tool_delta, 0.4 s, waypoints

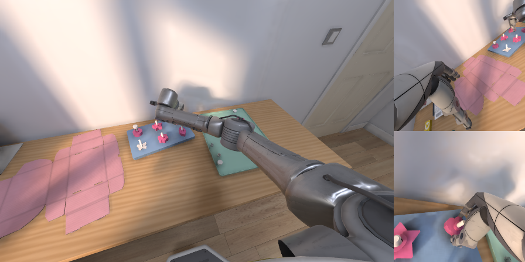R -121 559 672, -3 100 -1, 26 2 96, 31, tips 13 16 134, 16 77 135, 7 48 67, -11 46 61. L -565 271 106, 0 100 0, 26 0 -97, 104, tips 9 10 133, 25 -112 135, 7 -113 135, -11 -113 131. Base. Head -15 44. Camera 596, 0 70 71, 100 0 0

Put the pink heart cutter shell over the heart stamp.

R500499500500500500504t499496500i500504500m500500500r500499500 L501500500500500500500 B500500500
